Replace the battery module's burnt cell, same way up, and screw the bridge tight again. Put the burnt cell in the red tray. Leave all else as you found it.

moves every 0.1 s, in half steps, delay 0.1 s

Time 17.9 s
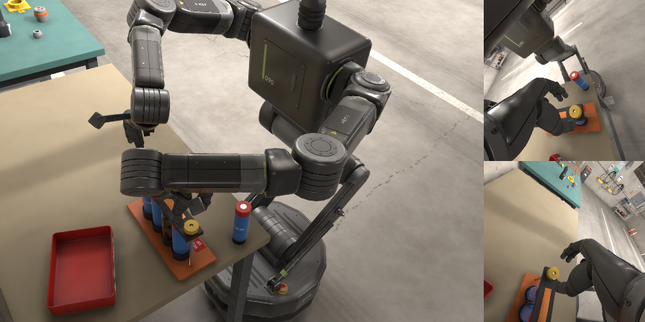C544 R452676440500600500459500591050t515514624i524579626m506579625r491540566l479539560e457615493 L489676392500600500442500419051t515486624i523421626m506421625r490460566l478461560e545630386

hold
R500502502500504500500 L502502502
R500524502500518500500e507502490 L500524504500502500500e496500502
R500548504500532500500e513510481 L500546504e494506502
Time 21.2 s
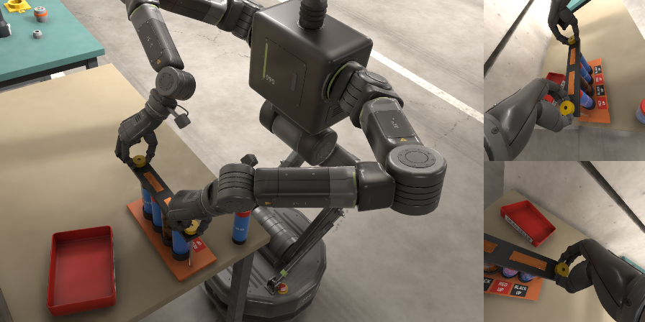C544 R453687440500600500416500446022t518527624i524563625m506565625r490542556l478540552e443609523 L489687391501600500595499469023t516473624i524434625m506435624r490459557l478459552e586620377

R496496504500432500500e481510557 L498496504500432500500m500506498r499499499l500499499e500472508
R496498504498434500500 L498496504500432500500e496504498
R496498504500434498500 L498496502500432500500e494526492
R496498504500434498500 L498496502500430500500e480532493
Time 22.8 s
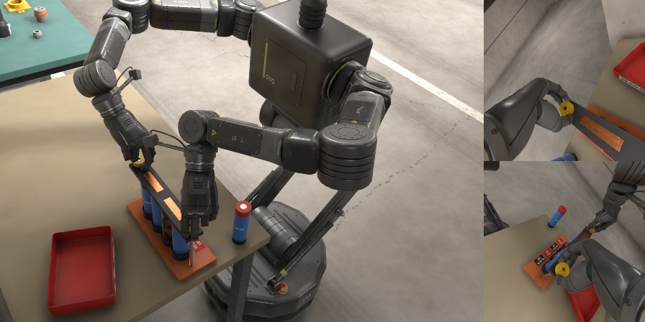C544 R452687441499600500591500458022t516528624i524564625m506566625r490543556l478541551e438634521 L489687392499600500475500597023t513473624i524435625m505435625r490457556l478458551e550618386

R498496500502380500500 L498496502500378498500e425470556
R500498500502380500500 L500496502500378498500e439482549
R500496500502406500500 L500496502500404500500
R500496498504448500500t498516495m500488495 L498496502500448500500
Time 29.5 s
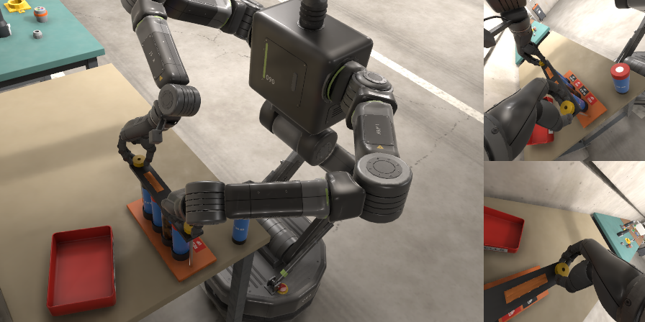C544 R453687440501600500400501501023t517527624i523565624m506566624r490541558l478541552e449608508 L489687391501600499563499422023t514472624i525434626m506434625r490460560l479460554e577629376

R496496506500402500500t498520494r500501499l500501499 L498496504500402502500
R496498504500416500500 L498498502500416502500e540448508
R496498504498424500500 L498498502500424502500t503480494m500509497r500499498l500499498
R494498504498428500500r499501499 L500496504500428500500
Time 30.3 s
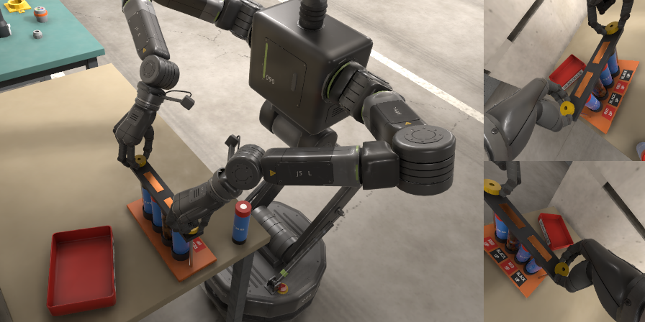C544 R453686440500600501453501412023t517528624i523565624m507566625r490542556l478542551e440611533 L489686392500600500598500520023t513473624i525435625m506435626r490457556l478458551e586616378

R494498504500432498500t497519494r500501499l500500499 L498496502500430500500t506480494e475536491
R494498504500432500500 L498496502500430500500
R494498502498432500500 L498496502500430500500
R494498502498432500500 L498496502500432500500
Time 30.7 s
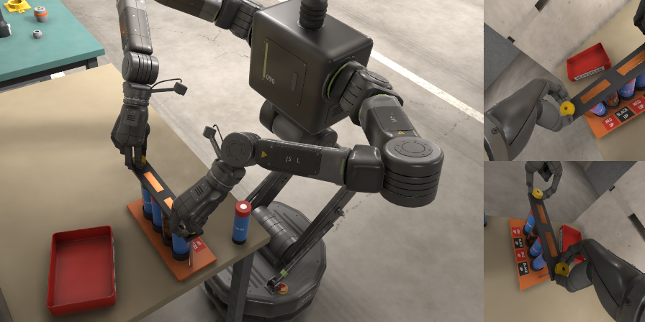C544 R453686441500600501498501400023t517528624i523565624m507566625r490543556l478542551e439614538 L489686392500600500578500563023t514473624i525435625m506435626r490457556l478458551e580620377

R494498502498432500500 L496498504500432500500
R494498502500432500500e488554493 L496498502500432498500
R494498500500424498500t496519494i500493498m499492497 L496496502500424498500
R496498500500414498500 L496496502500412498500e415486527
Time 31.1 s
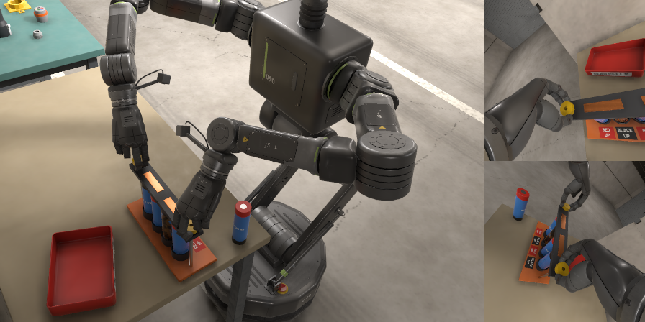C544 R453686441499600501545501411023t517528624i524566625m506567625r490543556l478542551e436625537 L489686392499600501539500592023t513473624i525435625m506435626r490457556l478458551e567619379

R496498500498404498500 L496498502500402498500t507479494i497510497
R496498500498392500500e511536415 L498496502500392498500e412496539
R496498500500384500500 L498498502500386498500e412492543
R498498498500380500500 L498498502500380498500e415478553
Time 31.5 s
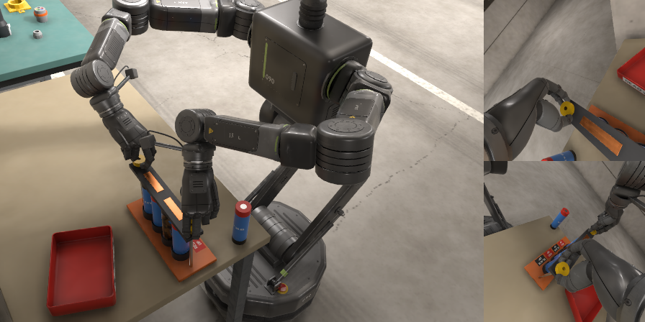C544 R452686441499600500593501463023t515529624i524566625m506568625r490543556l478542551e438633522 L489686392499600500469500595023t513473624i524435625m506435626r490457556l478458551e550617386

R498498498502378498500 L498498502500378498500e427474554
R500498498502378500500t498517494m500489496 L498496502500378500500e438484547
R502496498502396500500 L498496502500396500500e456492536
R502496500500440500500 L498496502502438500500
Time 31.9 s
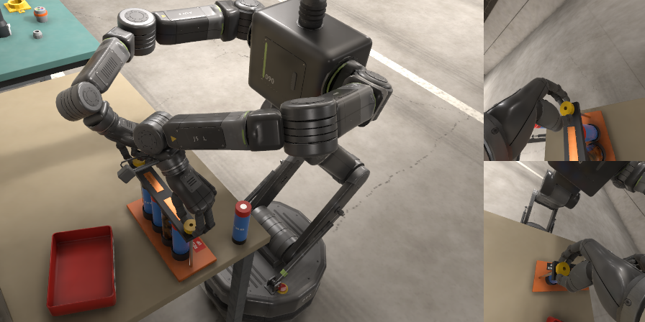C544 R452686441500600500591500541022t514529624i524565624m506568625r490543556l478542551e447634501 L489686392500600499410500544023t513472624i524434626m506434626r490457556l478458551e538613395

R502496500500478500500
hold
Rt500517495
Rt500515496i499494499m500491497 Lt507483495i498510497m500509497
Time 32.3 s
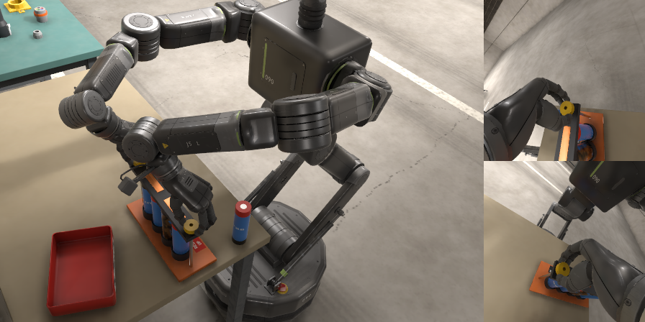C544 R452686441500600500587500549022t514529624i524565624m506568625r490543556l478542551e448634499 L489686392500600499406500535023t513472624i524434626m506434626r490457556l478458551e537613396

R502496500500502500500t500506499i499498500m500496499 L498498500502502500500t503493499i499504499m500504499
R502498500500506500500t500499500i500501500m500501500 L498498500502506500500t500501500i500499500m500499500
R502498500500516500500 L498498502500516500500t500501500i500499500
R502498500500530502500t500499500i500502500m500502500 L500498502502530500500t500502500i500499500m500499500
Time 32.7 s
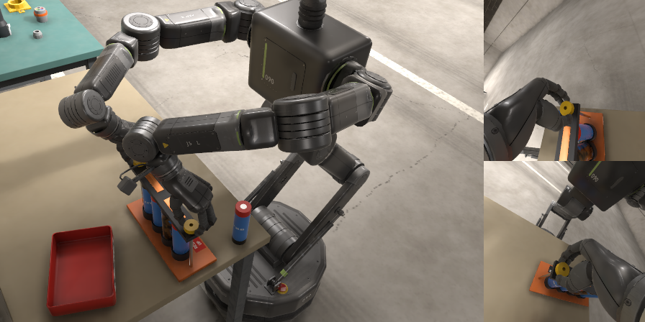C544 R452686441500600500589499545026t514527624i524566625m506569625r490543556l478542551e448635499 L488686392500600499408500540027t513473624i524432626m506432626r490457556l478458551e537613396

R500498502500560502500t500498500i500502500m500502500 L500498502502560500500t500502500i500498500m500499500
R500498504498590500500t500496500i500504500m500504500e458500582 L502498504502592500500t500504500i500496500m500496499e532474490
R500498504498610500500 L502496506500610498500t501505500i500496500m501495499r500501502l500501501
R502498504498616500500m500501500e460490610 L504496506500614498500m501497499r500502506l500502505e557470477
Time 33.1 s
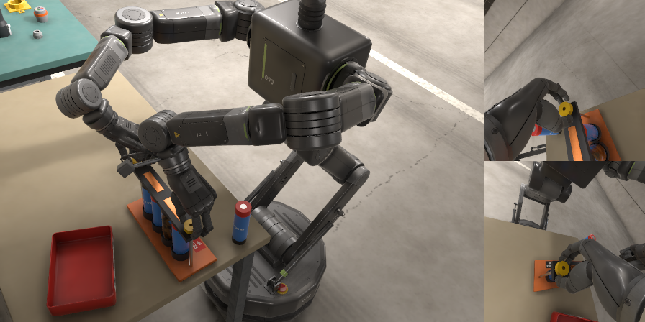C544 R452686440499600500600501491033t514524624i525571625m506573625r490543556l478542551e440634514 L488686391500600500443500582035t513477624i524428626m506428626r490457556l478459551e544608393

R502498502498616500500t500498500m500499500r500498502l501499502 L502498502500614500500t502502500r500501504l500501504
R502498502498616500500r500499504l500499503e479470601 L502498500500614500500r500501506l501501506e580484466
R502498500498606498500t501498500i499500500r500499503 L502498500500606500500r500501505
R502496500498596498500i499501500l501498503e501438558 L502498502500596500500l501501504e586522457
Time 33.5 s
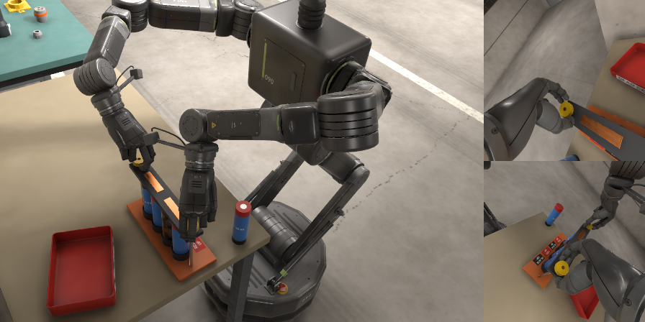C544 R452686441500600500564501423035t514522624i524571625m506572625r490542559l478541553e436629534 L488686392500600500518500598037t515479624i524427626m507427625r490459564l478461558e559605387

R502498502498588500500r500500502l501498503 L504498502500586500500
R502498502500576500500m500501500r500497504l501499503 L504498500500574500500r500500501
R504498502500566500500r500497504e520426501 L502498500500566500500
R502496500500562500500r500499503l501500502 L500498500500560502500
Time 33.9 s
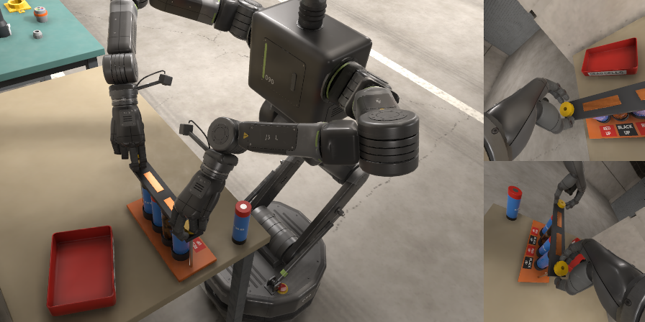C544 R452686441500600500515500401037t515521624i524572625m506573625r490539563l478539557e438615538 L489686392501600500567500574037t515479624i524427626m507427625r490460566l479461560e573610381

R502498502500562500500e521446481 L502498500500562502500
R502498502500564500500r500501502l500500502e505488488 L502500500500564500500
R500498502500568500500e492522492 L502498500500566500500
R498496500498570500500e489534485 L500498502500568500500
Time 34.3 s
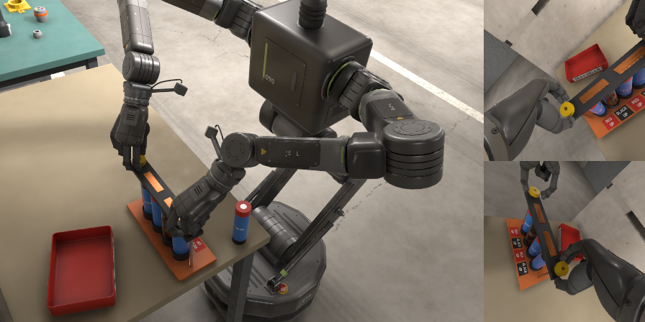C544 R452686441500600501471501404037t515521624i524572625m506573625r490540565l478539559e440610536 L489686392500600500592500538037t515479624i524427626m507427625r490460566l479461560e583613379

R498498500498570500500 L500498502500568500500
R500496500498570500500r500500501 L500496502500568500500
R502496500500570502500 L502496500500570500500
R502498500500572502500 L502498500500572500500
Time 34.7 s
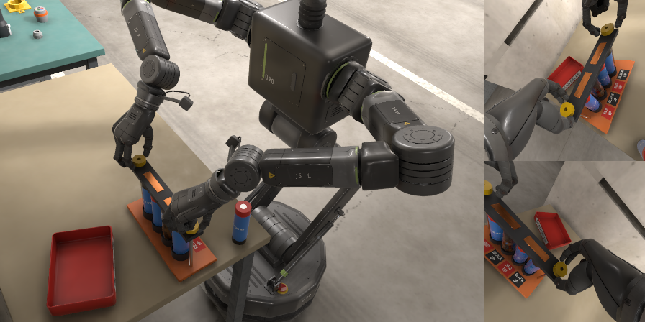C544 R452686441500600500429500429037t515521624i524572625m506573625r490540566l478539559e441612528 L488686392501600500600499491037t515479624i524427626m507427625r490460566l479461560e587617377

R502498500500574500500 L502498502500574502500
R500498502500574500500e522496433 L500498504500576502500
R500498504500582500500 L500498504500584500500
R500498504500596500500e534502418 L500498504500598500500
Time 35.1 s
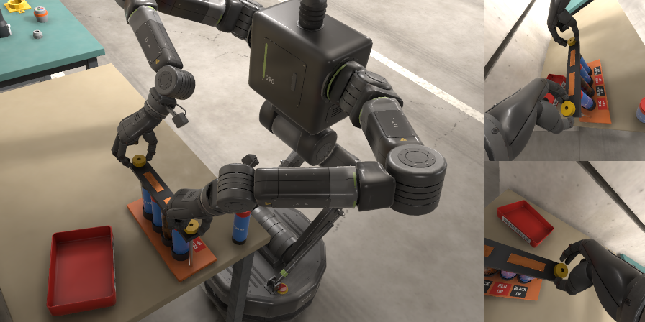C544 R452686440500600500403500475037t515521624i524572625m506573625r490540566l478539559e445611515 L489686391501600500582500442037t515479624i524427626m507427625r490460566l479461560e583626376

R500500502500608500500 L500498504500608500500
R500498502500612500500e544508418 L500498502500612502500e401524513
R500500504500614500500 L500498504500616500500
R500496504500614502500e535524438 L500498504498616500500e388508532
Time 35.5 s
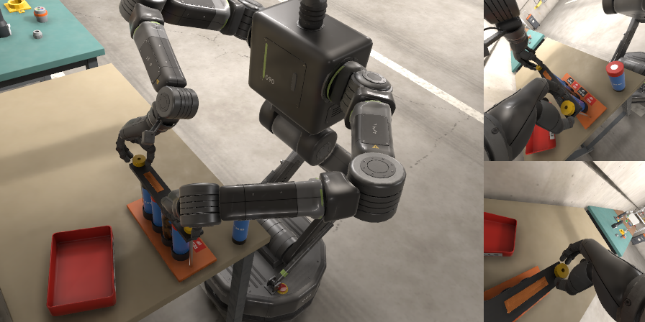C544 R452686440500600500413500550037t515521624i524572625m506573625r490540566l478539559e452613499 L489686391500600501518501402037t515479624i524427626m507427625r490460566l479461560e564632378

R500498504500614500500e533522446 L500498504498616500500
R500498504500614500500e537510450 L500498504498616500500
R500498502500590500500 L502496504498590498500
R502496502500548500500 L502498502498548498500
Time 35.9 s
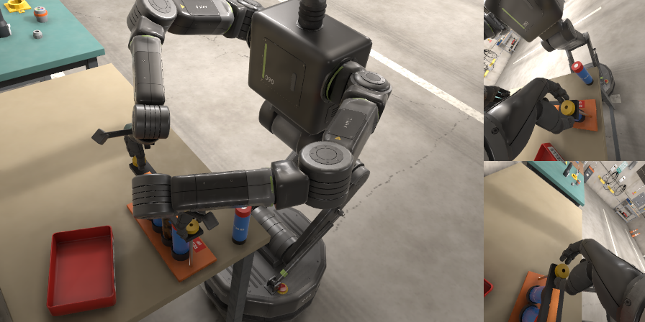C544 R452686440500600500471500596037t515521624i524572625m506573625r490540566l478539559e459617490 L488686392499600501446501416037t515479624i524427626m507427625r490460566l479461560e546632385

hold
hold
hold
R500500502498494500500t500502500i500499500m500497500 L500496502498496500500t500497500i500504499m500503500
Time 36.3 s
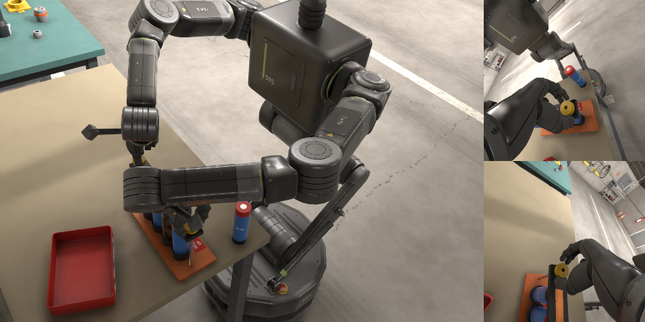C544 R452686441500600500477500597037t515521624i524572625m506573625r490540566l478539559e459617490 L489686392500600501441501420037t515479624i524427626m507427625r490460566l479461560e545632386

R498500502498492500500t500508500i500493500m500492500 L500496502498494500500t500492500i500507499m500508500
R500498502500494500500t500505500i500495500m500495500 Lt500490500i500506500m500511500
Rt500506499i500498500m500498499r500501499 Lt500496500i500499500m500505500
Rt501512497i499497499m500496498r500500497l501501498 L500498502500498500500t500498499i500501500m500502499
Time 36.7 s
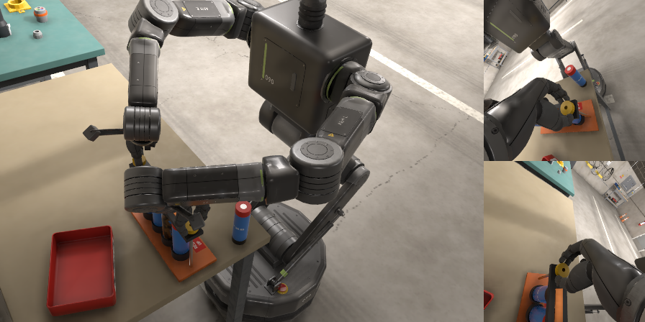C544 R452686440500600500474500596028t515526624i524567625m507568625r490540566l478539559e459617490 L489686392500600500443500418027t515473625i524431626m507433626r490460566l479461560e546632386

R500498504500492500500t502518495i499494498m499492497 L500500502500492500500t501490497i499505498m499505497r500500498l500499498
R498498504500458500500r500500497l501501497 L500500502500458500500t501483495i499509498m499510496r500500497l501500497e529498486
R498498504500418500500t501518495i499493499m500491497r500500497 L502498502498418500500t502482495i499510498m499511496r500500497l501500497
R498498504500394500500r500500497l500500498e488458535 L502498502498392500500r500500497l501499497
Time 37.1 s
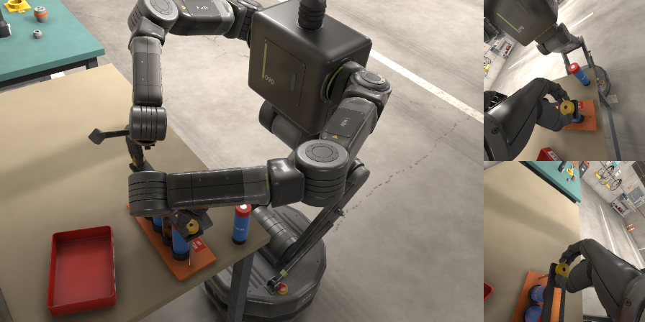C544 R452686440501600500448500586023t517528624i523565624m506566624r490540562l479540556e458614492 L489686391500600500467500405024t515471624i524432625m506433625r490460563l479461557e551631383

R498498504500384500500t499518495r500500497l500500498 L500498502500382500500m500511496r500500497l501499497e604496462
R498498504500380500500r500500497l500500498 L500498502500380500500t502482494r500500497
R498498506500380500500i500496499r500501497l500501498e454488577 L500498502500382502500r500499497l500500498e609484476
R496498506500384500500 L498498502500384502500
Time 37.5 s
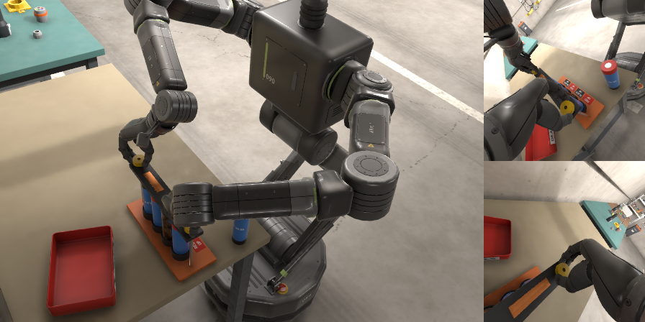C544 R452686440500600500402500521023t517528624i523564625m506566624r490540559l479540553e452607503 L489686391501600500547499412024t515471624i524433625m506433625r490459559l479460554e572630376

R496498506498390500500t498518495r500501498l500501498 L498498502500390502500r500499497l500500498e586470493
R496498504498402500500 L498496502500402502500
R496498504500414500500t496519494r500501499 L498498502500416502500e540448508
R494500504500424502500 L498498502500424500500m500509497r500499499l500499499
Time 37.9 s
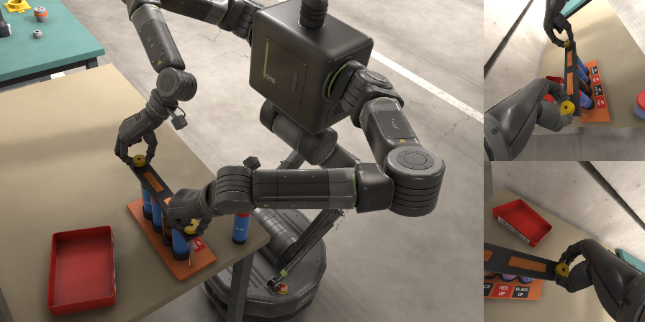C544 R453686440501600500411501454023t517528624i524564625m507566624r490541557l478541551e445608519 L489686391500600500592500462024t515472624i524433625m506434625r490459557l479460552e586622376

R494498504500428502500 L498498502500428500500
R494498504500430500500r499502499 L498498502500432500500e499460512
R494500504500432500500e485512555 L498498502500434500500e496490504
R492500504498434500500 L498498502500432500500e492516496
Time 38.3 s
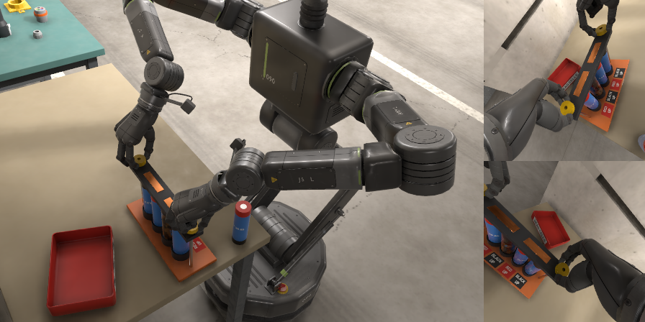C544 R453686440500600501439501421023t517528624i524564625m507566624r490543556l478541551e441610528 L489686392500600500600500503024t515472624i524434625m506434625r490458556l478459551e586614378

R492500504498434500500 L498498502500432500500e487532491
R492500504500432500500t495518495 L496498500500432500500e475536491
R492500502500432500500 L496498500500430500500
R492500502500432500500 L496496500500430500500t504481495r499499499l500499500
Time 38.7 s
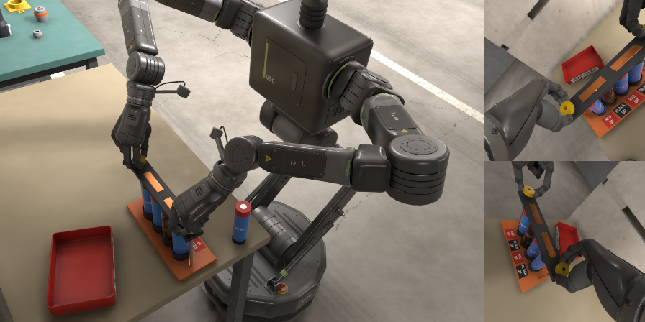C544 R453686440500600501487501401023t517528624i524565625m507567625r490543556l478541551e439612537 L489686392499600501585500553024t514472624i524434625m506434625r490458556l478459551e582620377

R492500500500432500500e487540513 L496496500498432498500
R492500500498434500500e486550503 L496498500498432498500
R492500500498434500500e488556493 L498498500500432498500
R492500500498424498500e489562481 L498498500500422498500
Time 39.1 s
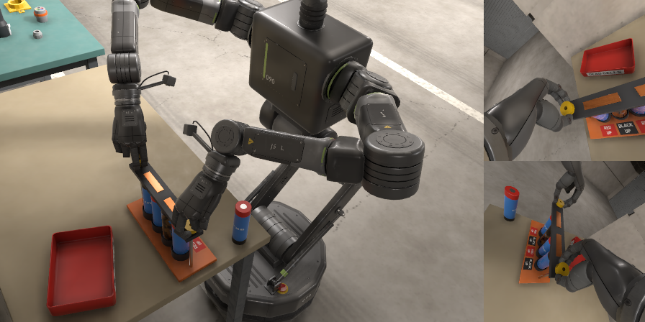C544 R453686441500600501532501405023t517529624i524565625m507567625r490543556l478541551e437621538 L489686392500600500552500585024t514472624i524434625m506434625r489457556l478458551e571618379

R494500498500412498500t494517494i499494498 L498498500500412498500t505480494i498507498
R494500498500402500500 L496498500500402498500e412496531
R494500498500390500500 L498498500500390500500
R494500498500384498500e522530397 L498498500500384498500e412492545
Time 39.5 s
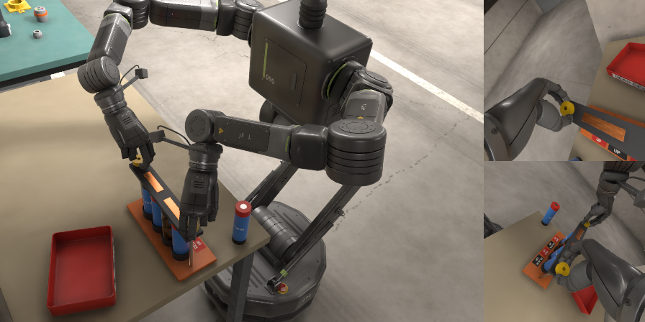C544 R452686441499600501584501445023t515529624i524565625m507568625r490543556l478541551e436633527 L489686392499600500488500599024t514472624i524434625m506434625r489457556l478458551e555617384

R496500496500382498500 L500498500502382498500e419478550
R498500496500380500500 L500498500500380498500e423472556
R500500496500380500500t497515495m499489497 L500498500500380498500e436488548
R502498496500396500500 L498496500500394500500
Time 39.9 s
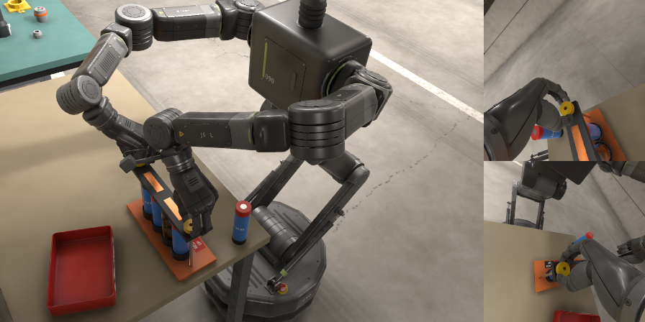C544 R452686441500600500597500525023t514530624i524566625m507569625r490543556l478541551e445634505 L489686392500600499419500559024t514472624i524434625m506434625r489457556l478458551e540613394

R502498496500440500500 L498498500502438500500
hold
hold
Lt507482494i499508497m500511496
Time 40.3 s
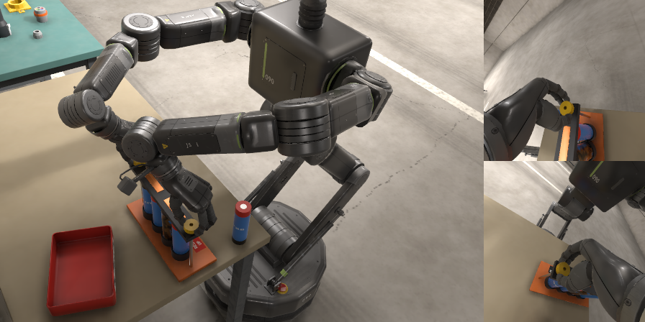C544 R452686441501600500587500549023t514530624i524565624m506569625r490543556l478541551e448635499 L489686392500600499406500535024t513471624i524433625m506433625r489457556l478458551e537615395

Rt499513496i499495499m500490497 Lt506484496i499508498m500509497
Rt499505499i500498500m500496499 L500498500502502500500t502494499i499503500m500504499
R504498498500504502500t500499500i500501500m500501500 L500498500502506500500t499500500i500500501m500499500e500496502
R502498498500516500500 L500498500502516500500t499501500i500499500m500499500e504490502
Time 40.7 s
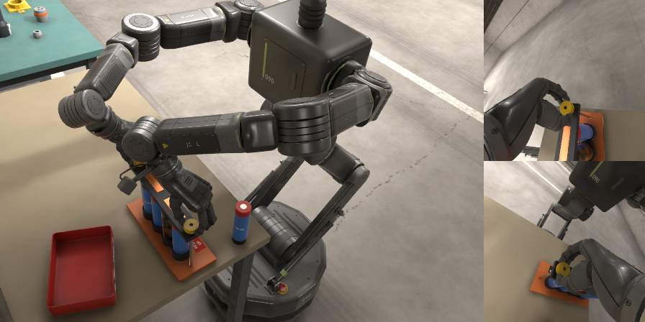C544 R452686441500600500587500549024t514529624i524566625m506569625r490543556l478541551e448635499 L489686392500600499407500536025t514472624i524432626m506432626r489457556l478458551e537615395

R502498498500532500500t499499500i500502500m500502500 L502498500502530500500t500502500i500498500m500499500
R502498500498560500500t499498500i500502500m500502500 L502498502502560500500t501502500i500497500m500498500
R502500502498590502500t500496500i500503500m500503500e458496580 L502498504500590500500t501505500i500495500m500496500r500500501
R502498502498610500500i499502500 L502496506500608500500t501506500i500497500r500501502l500500503
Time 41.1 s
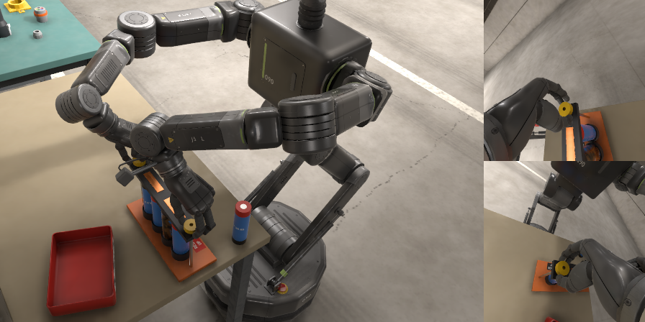C544 R452686440500600500599500511031t514526624i525571625m506573625r490543556l478541551e443635508 L488686391500600500428500570032t514476624i524429626m506429626r489457556l478458551e541611394

R502496502500616500500t500498500m500501500 L504496504500614500500t501505500r500502506l501502505e557472477
R502498502500616500500t500499500m500499500e470482608 L504498502500614500500t501502500r500501504l501503504
R502498502498614500500t500497500r500499502l500499504 L502498500500614500500t501500500m500500499r501503504l501502504
R502496502498608500500 L502496500500606500500r501502504l501501504e580494468
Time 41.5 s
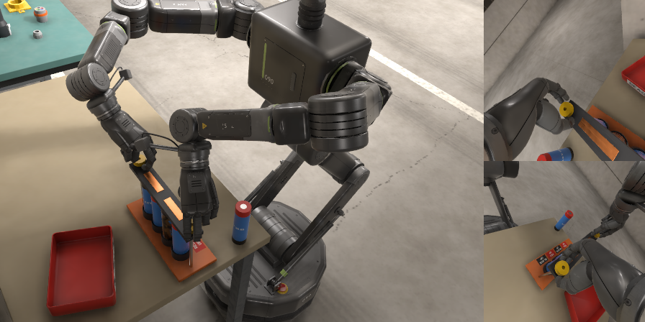C544 R452686440500600501583501444034t514524624i524572625m506573625r490543556l478541551e437633524 L488686392500600500490500600038t514480624i524428626m506427626r490459561l478461556e551606390

R502498500498598500500t501498500l501499504e499442562 L502500502500596500500l500500503
R502496500498586500500i500501500r500497504l501499503e510424536 L502498502500586500500r500500502e582526463
R502496500498576500500t501499500l501499503 L502498500500576500500l500500501
R502496500498566500500r500499506 L502496498500564502500r499499501
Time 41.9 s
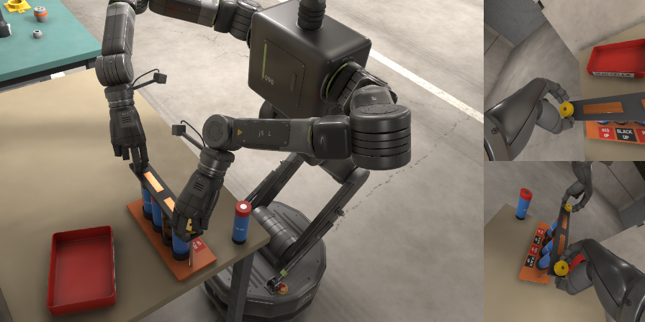C544 R452686440500600500525500403036t515522624i524572625m506573625r490540561l478539557e437618538 L488686392500600500559500581038t515480624i524428626m506427625r491461565l478461559e571609381

R502500502500562500500l500500502 L502500500500560502500
R502498502500562500500r500501503e519448485 L502500502500560500500r500499501
R502498502500564500500r500500502e507482488 L502498502500562500500
R502498502500566500500r500500501l501500501e495516488 L502498500500564500500
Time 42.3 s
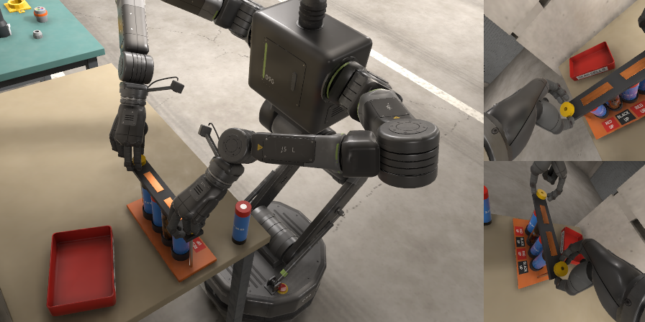C544 R452686441500600501482501402037t515521624i524572625m506573625r490540565l478539559e441608536 L489686392500600500587500549038t515480624i524428626m506427625r490460566l478461560e581613379

R500498500498566500500e489534485 L500498500500566500500
R498496500498568500500 L500498502500568500500
R498496500498570500500 L500496502500568500500
R500498500500570500500 L502498500500568502500e511540489
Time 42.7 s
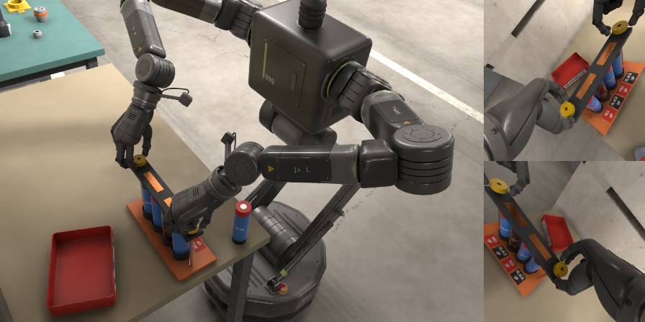C544 R452686441500600500439500421037t515521624i524572625m506573625r490540566l479539560e440612531 L489686392501600500600499504038t515480624i524428626m506427625r490460566l478461560e586615378

R502498500500570500500 L502498500500570502500
R502496500500572500500 L502498502500574502500
R500498502500574500500e522492435 L500498502500576500500
R500498504500582500500 L500498504498584500500
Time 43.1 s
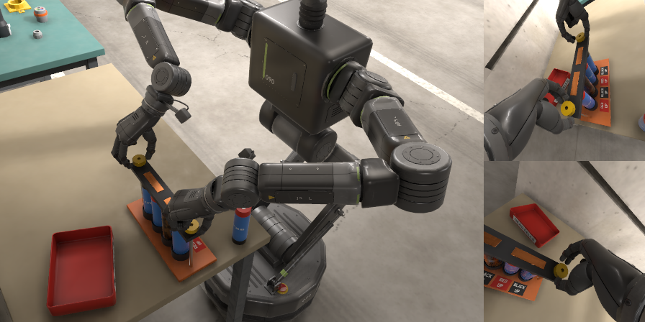C544 R452686440501600500408500460037t515521624i524572625m506573625r490540566l479539560e443611519 L489686391500600500590500456038t515480624i524428626m506427625r490460566l478461560e585625376

R500498504500596500500 L500498504498596500500
R502498502500606500500e537512414 L500498504500608500500e418526506
R500500502502612500500e543508416 L500498502500612500500
R500498502500614500500 L498496504500616500500
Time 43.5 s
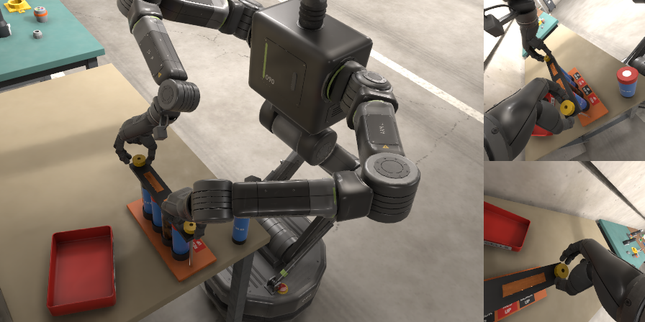C544 R452686440501600500404501529037t515521624i524572625m506573625r490540566l479539560e451612503 L489686391500600500540500408038t515480624i524428626m506427625r490460566l478461560e571630376

R500498504500616502500e536524434 L500498504500616500500
R500500506500614500500e533522446 L500498504500616500500
R500498504500614500500e535518450 L502498504498616500500e400498543
R502498502500592500500 L502498504498594498500
